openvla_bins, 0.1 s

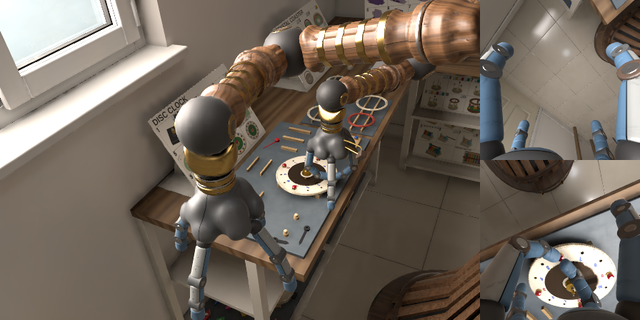R 273 56 1264, 11 80 59, -98 0 19, 7, tips 0 -13 163, 116 0 177, 0 13 163, -118 0 177. L -14 179 738, 11 80 59, 48 -56 67, 195, tips 0 110 179, 110 0 179, 0 -110 179, -110 0 179. Camera 867, -11 -80 -59

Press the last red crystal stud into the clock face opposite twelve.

128 131 129 128 128 128 0 128 128 128 128 128 128 128 128 128 128 128 128 128 128 128 128 128 128 255 128 128 128 128 128 128 128 128 128 128 128 128
